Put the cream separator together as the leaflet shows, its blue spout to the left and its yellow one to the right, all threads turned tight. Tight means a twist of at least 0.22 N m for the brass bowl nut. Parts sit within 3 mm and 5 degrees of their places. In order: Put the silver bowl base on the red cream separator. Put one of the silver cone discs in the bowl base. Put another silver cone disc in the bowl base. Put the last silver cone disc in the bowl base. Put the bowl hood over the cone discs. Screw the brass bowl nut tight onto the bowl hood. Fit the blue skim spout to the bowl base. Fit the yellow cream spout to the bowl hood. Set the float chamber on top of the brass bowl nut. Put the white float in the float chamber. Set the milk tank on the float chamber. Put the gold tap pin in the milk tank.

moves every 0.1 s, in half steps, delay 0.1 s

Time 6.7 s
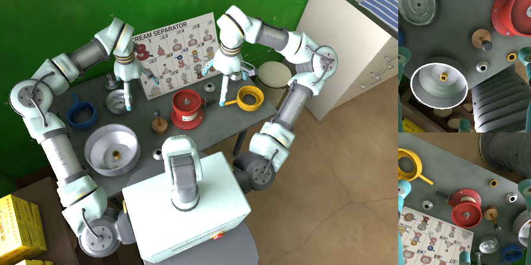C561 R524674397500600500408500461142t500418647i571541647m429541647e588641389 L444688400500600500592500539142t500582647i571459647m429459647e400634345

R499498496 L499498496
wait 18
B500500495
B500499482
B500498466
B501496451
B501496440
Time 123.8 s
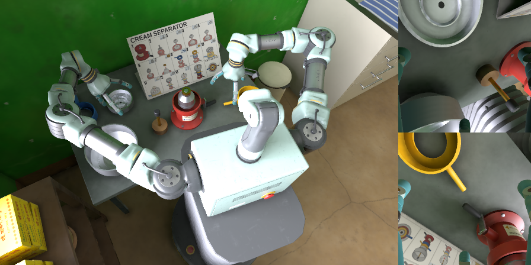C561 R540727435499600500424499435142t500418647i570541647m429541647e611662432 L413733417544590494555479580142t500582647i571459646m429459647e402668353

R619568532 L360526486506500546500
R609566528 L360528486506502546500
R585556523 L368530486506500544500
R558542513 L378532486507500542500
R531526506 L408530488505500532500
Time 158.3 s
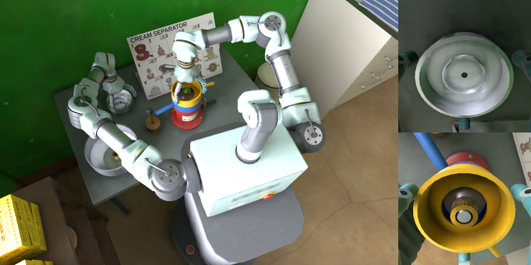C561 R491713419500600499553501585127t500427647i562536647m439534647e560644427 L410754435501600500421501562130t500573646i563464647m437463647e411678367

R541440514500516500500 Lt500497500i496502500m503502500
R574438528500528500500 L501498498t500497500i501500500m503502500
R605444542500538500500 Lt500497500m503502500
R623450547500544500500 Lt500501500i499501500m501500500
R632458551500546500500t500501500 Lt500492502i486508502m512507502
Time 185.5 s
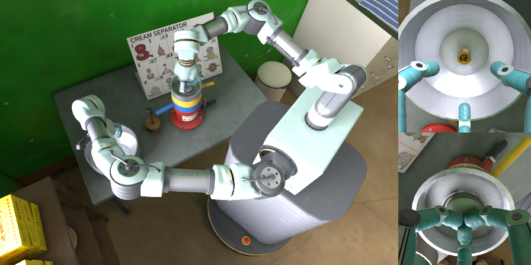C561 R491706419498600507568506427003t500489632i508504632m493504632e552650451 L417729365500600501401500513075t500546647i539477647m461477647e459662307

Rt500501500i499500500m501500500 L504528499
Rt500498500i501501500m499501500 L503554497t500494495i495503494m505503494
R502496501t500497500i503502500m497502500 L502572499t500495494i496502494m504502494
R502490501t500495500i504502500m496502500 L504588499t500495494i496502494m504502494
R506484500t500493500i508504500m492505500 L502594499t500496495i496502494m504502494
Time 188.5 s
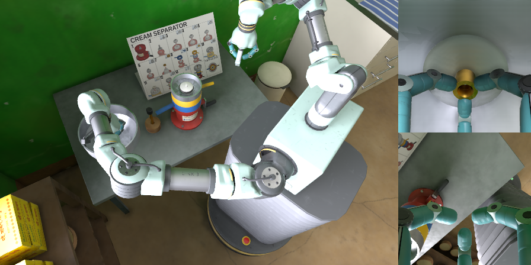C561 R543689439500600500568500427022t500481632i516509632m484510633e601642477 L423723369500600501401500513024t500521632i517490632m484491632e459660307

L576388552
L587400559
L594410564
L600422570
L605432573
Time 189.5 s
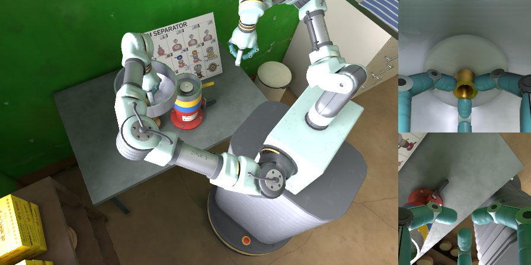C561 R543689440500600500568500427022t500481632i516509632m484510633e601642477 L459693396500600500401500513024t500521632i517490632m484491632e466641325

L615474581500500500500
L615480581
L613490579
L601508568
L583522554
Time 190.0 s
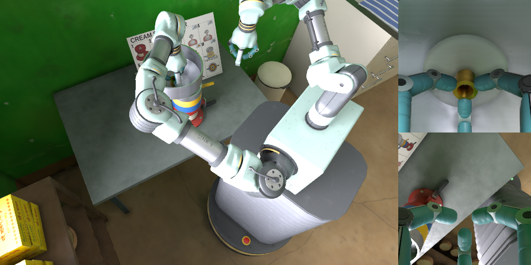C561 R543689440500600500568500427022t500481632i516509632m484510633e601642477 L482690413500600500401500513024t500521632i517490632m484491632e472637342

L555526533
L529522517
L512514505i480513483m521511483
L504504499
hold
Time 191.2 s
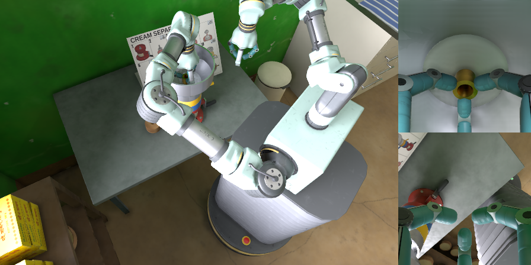C561 R543689440500600500568500427022t500481632i516509632m484510633e600642477 L490695419500600500401500513024t500521632i518491632m484491632e475640351

hold
L501494496
hold
L501496496
L503506497499500498500
L504516499
L504522499501500496500
L504520499
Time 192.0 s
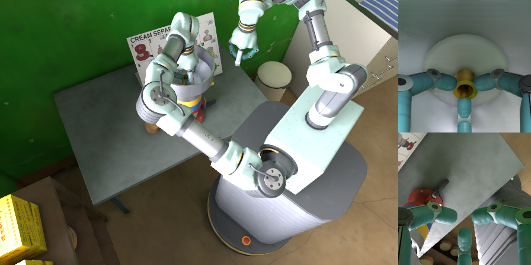C561 R543689439500600500568500427022t500481632i516509632m484510633e600642477 L491696419501600500401501513024t500521632i517491632m484491632e474641351

L501510498
R501496496
hold
hold
L501498498t500491495i487508492m512507492
Lt500499500i498501500m502501500
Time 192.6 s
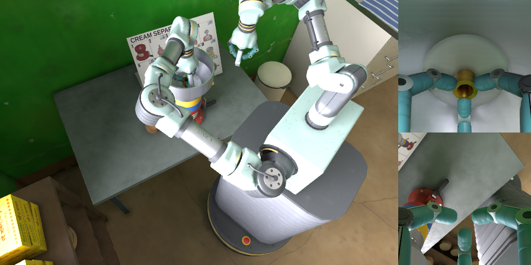C561 R543689439500600500568500427022t500481632i516509632m484510633e600642477 L491699419502600500401502513024t500521632i518491632m484491632e473643351

Lt500501500i501499500m499499500
Lt500503500i502499500m498499500
Lt500504499i503498499m497498499
Lt500507500i506496499m492496499
Lt500510504i513492506m485492506
Lt500510506m487493507
hold
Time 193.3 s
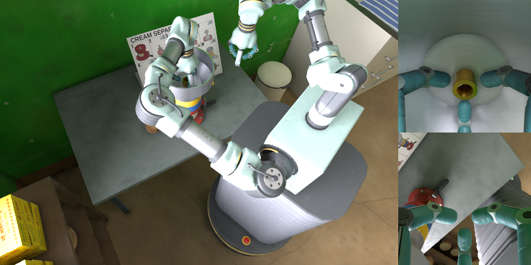C561 R542689439500600500568500427022t500481632i516509632m484510633e600642477 L491699419502600500401502513047t500532634i527485636m473484635e473643351

hold
hold
hold
hold
hold
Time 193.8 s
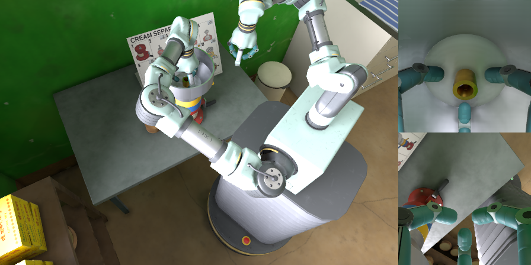C561 R542689439500600500568500427022t500481632i516509632m484510633e600642477 L491699419502600500401502513058t500536638i532482639m468481639e473643351

Lt500501501
L501496496
L501492496
L501484496
L501468498
L501442498
L501412498
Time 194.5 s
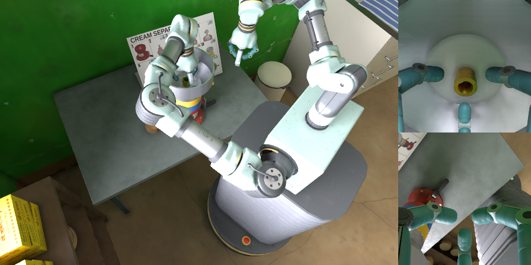C561 R542689439500600500568500427022t500481632i516509632m484510633e600642477 L491697419502600500401502513059t500537639i532482639m468481639e474642350

L501384498
L496374495
L483384490500498500500
L457410480499496498500
L420442466501494498500
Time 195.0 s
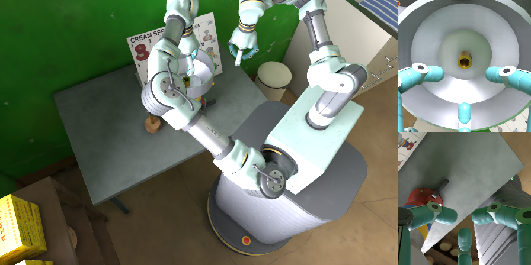C561 R543689439500600500568500427022t500481632i516509632m484510633e600642477 L489675419502600500401502512059t500537639i532482639m468481639e480630350

L390468453501494496500
L371486446501492496500
L364494444501492496500
L364498444501492498500
L371506444501492498500
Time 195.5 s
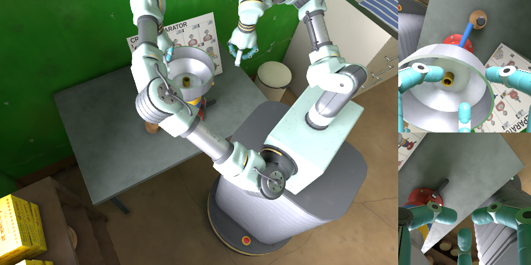C561 R542689439500600500568500427022t500481632i516509632m484510633e600642477 L467670410506600501400506508059t500537639i532482639m468481639e479627343

L385526450501494498500
L410556460501494498500
L446592475501494498500
L475618486501492498500
L496634495501492498500
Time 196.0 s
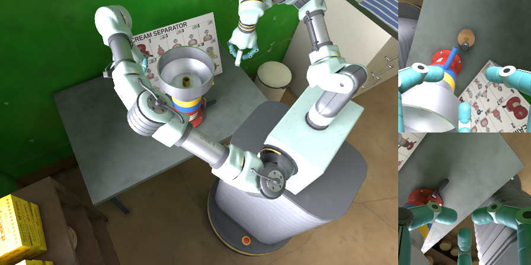C561 R542689439500600500568500427022t500481632i516509632m484510633e600642477 L447680402508600502400508503059t500537639i532482639m468481639e473633338

L508640500501492498500
L513644503503492495500
L518638504503492495500
L522626506
L524602506501494498500
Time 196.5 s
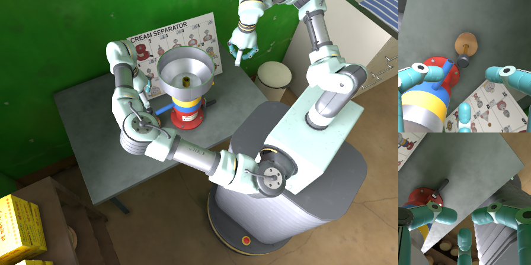C561 R542689439500600500568500427022t500481632i516509632m484510633e600642477 L449708402510599504401511498059t500537639i532482639m468481639e464650333

L522572504
L515542502
hold
hold
hold
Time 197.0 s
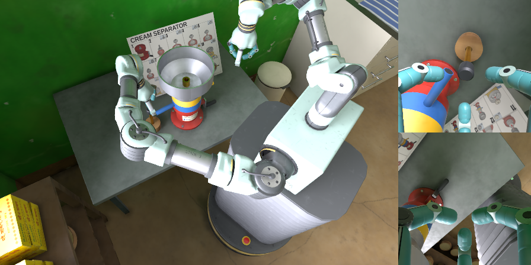C561 R542689439500600500568500427022t500481632i516509632m484510633e600642477 L452721404511599504401511496059t500537639i532482639m468481639e462659332

hold
hold
hold
L504498499
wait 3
L502512499t500498498i497501496m502501496
L502528501502500499500t500495494i495502494m504502494
L504548499t500495494m504502494
L502556499i496502497m504503497
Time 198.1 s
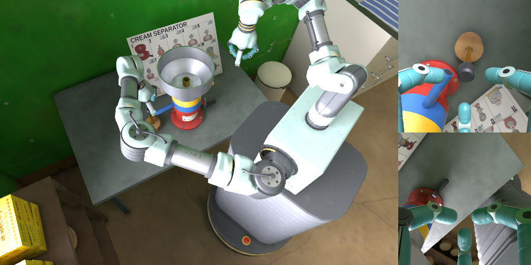C561 R542689439500600500568500427022t500481632i516509632m484510633e600642477 L452723404511599504401511496054t500535637i530483636m470483636e461660332

L501550498i496502499m504503499
L502538499i496502500m504502500
L504522499t500498500i496503500m505502500
Lt500497500i496503500m505502500
Lt500496500i495503500m505503500
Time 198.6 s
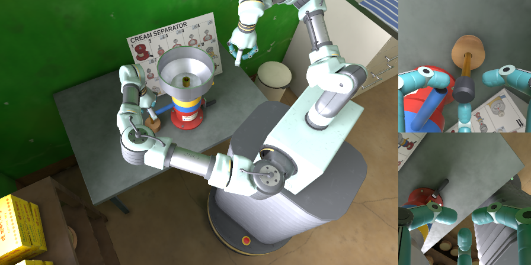C561 R542689439500600500568500427022t500481632i516509632m484510633e600642477 L452732404512599505401512496043t500532633i524486633m476486633e460666332

Li495503500m504503500
L501498498t500494500i495503500m504503500
Li495503500m505503500
Lt500495500i495503500m505503500
Lt500496500i495503500m505503500
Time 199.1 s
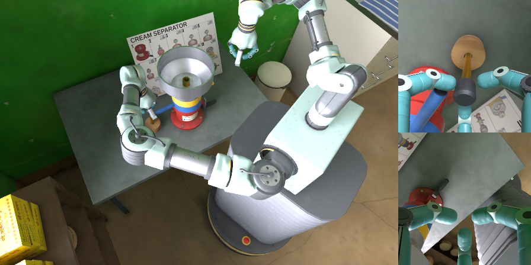C561 R542689439500600500568500427022t500481632i516509632m484510633e600642477 L452733404511599505401512496027t500525633i517490633m482490633e460666332

Lt500499500i498501500m502501500
L501496498t500497498i495503496m505503496
L501488498t500493495i490506492m510506492
L501474498t500490493i487508489m514508489
L502446499m513507491
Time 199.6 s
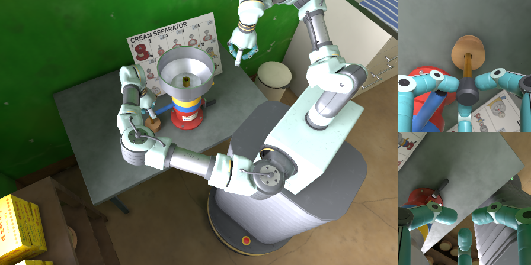C561 R542689439500600500568500427022t500481632i516509632m484510633e600642477 L452732404512599505401512496021t500522632i514492632m486492632e460666332

L502416499t500491495i488507491m512507492
L504386499
L504364499
L505354496
L505350496
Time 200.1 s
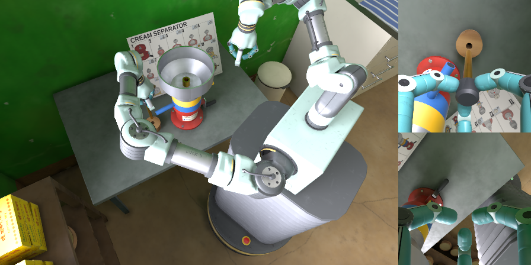C561 R542689439500600500568500427022t500481632i516509632m484510633e600642477 L452714404511599505401512496020t500522632i514492632m486492632e462657332

L507350496
L507348496
L509348495
L511348493
L514350490
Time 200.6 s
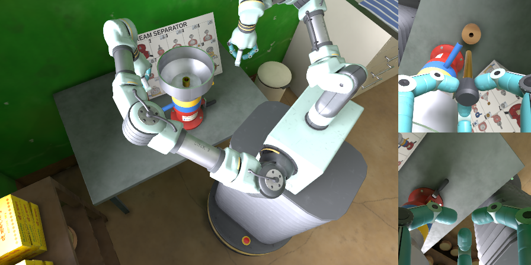C561 R542689439500600500568500427022t500481632i516509632m484510633e600642477 L453684403511599505401512496020t500522632i514492632m486492632e468639334

L518350489
L523350485
L530356481
L547376473
L563402466
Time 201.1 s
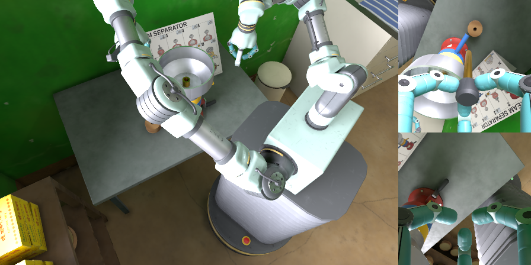C561 R542689439500600500568500427022t500481632i516509632m484510633e600642477 L456655401512599505401512496020t500522632i514492632m486492632e481623340

L587432476
L604452494
L612462532
L609468566
L601488589
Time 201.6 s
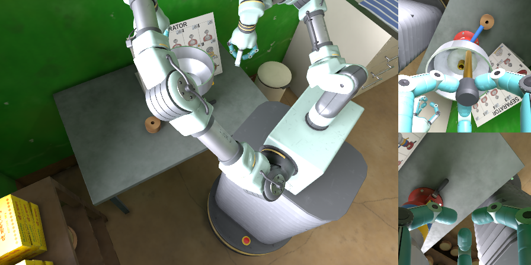C561 R542689439500600500568500427022t500481632i516509632m484510633e600642477 L474642401511599505401511496020t500522632i514492632m486492632e488613336

L588516594
L569558579
L549590557
L532606533i488508491m511507493
L517602516
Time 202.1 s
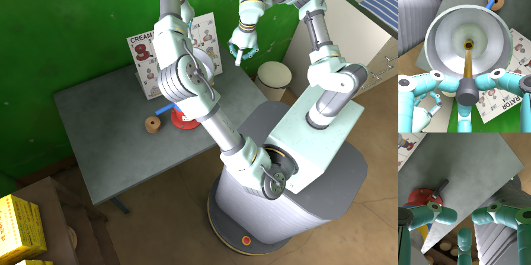C561 R543689440500600500568500427022t500481632i516509632m484510633e600642477 L489650418511599504401511496020t500522632i514492632m486492632e492615349

L510578506
L506550500
hold
hold
hold
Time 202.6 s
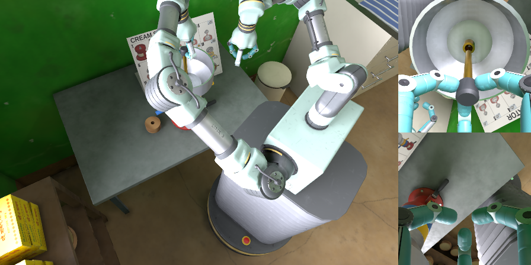C561 R542689439500600500568500427022t500481632i516509632m484510633e600642477 L490663420511599505401512496020t500522632i514492632m486492632e484624349

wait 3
L499498496
hold
hold
L505508495499500504500
L509520494498500509500m510508493
L511534493498500509500
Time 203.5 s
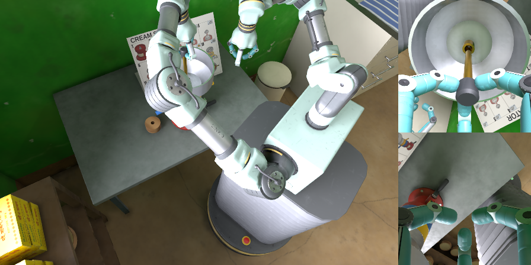C561 R542689439500600500568500427022t500481632i516509632m484510633e600642477 L490664419510599505401511496020t500522632i514492632m486492632e484624348

L507540494498500507500
L505540495
L501538496
L501530496
L501520498
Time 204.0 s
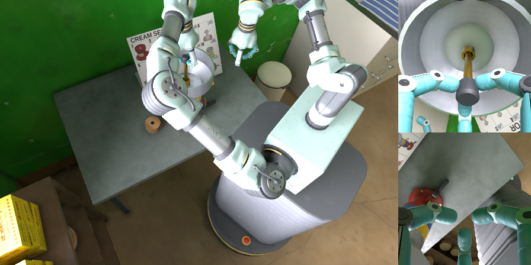C561 R542689439500600500568500427022t500481632i516509632m484510633e600642477 L491673419507600503400507496020t500522632i514492632m486492632e481627348

L501510498
L501504498
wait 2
Lt500493496i491506494m508506495
Lt500498499i497502498m503502499
Lt500501500i501500500m499500500
Lt500502500i502499500m498499500
Lt500503500i503498500m497498500
Lt500504500i504498500m497498500
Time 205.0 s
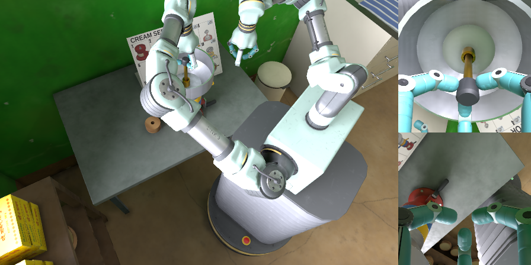C561 R543689439500600500568500427022t500481632i516509632m484510633e600642477 L491675419507600503400507496023t500524632i515492632m485492632e480629348

Lt500510502i512493501m487493501
Lt500511507i516491507m484491507
Lt500510507i513492507
hold
Lm497498502
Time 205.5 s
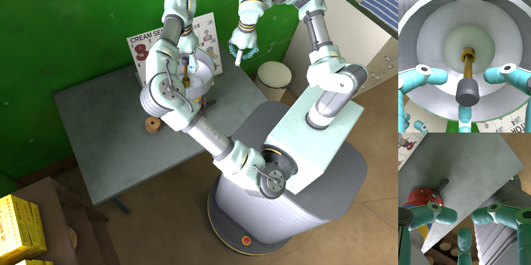C561 R542689439500600500568500427022t500481632i516509632m484510633e600642477 L491675419507600503400507496055t500536638i530483638m470483638e480629348

hold
hold
hold
hold
L501494498
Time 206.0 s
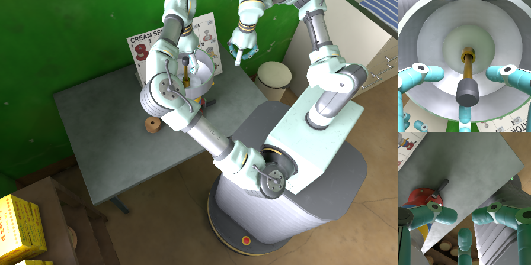C561 R542689439500600500568500427022t500481632i516509632m484510633e600642477 L491675419507600503400507496060t500538640i532482639m467481640e480629348

L501490498
L501476498
L502464493
L509454481
L519448464
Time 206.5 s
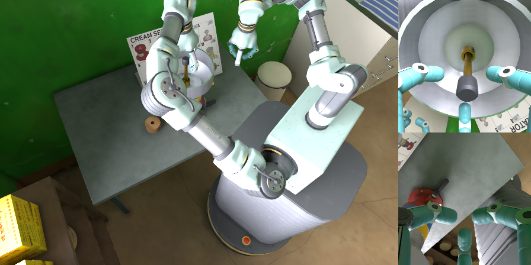C561 R542689439500600500568500427022t500481632i516509632m484510633e600642477 L491672419507600503400507496060t500538640i532482639m467481640e481627348

L529440440
L541434421
L547432406
L550436403
L544454411
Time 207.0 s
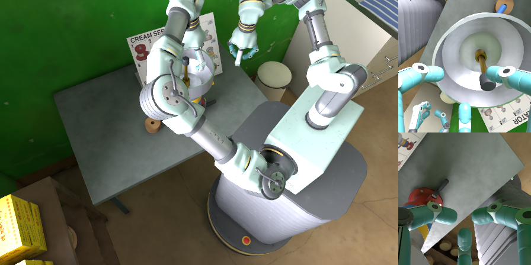C561 R543689439500600500568500427022t500481632i516509632m484510633e600642477 L497661408506600504400507496060t500538640i532481639m467481640e482620339

L536474428
L524494452
L515504473
hold
hold
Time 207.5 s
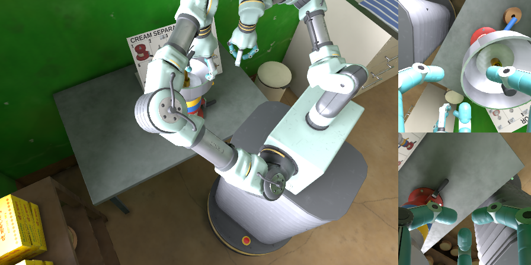C561 R542689439500600500568500427022t500481632i516509632m484510633e600642477 L504656395506600504400507496060t500538640i532481639m467481640e481617329

hold
hold
L501498496
hold
hold
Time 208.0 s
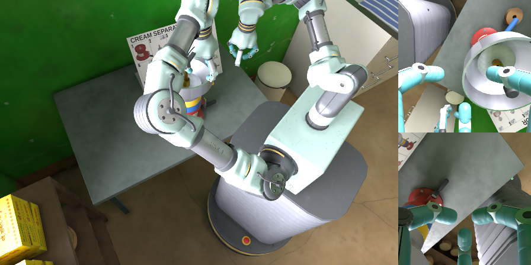C561 R542689439500600500568500427022t500481632i516509632m484510633e600642477 L504656395507600503400507496060t500538640i532481639m467481640e481618328

hold
hold
hold
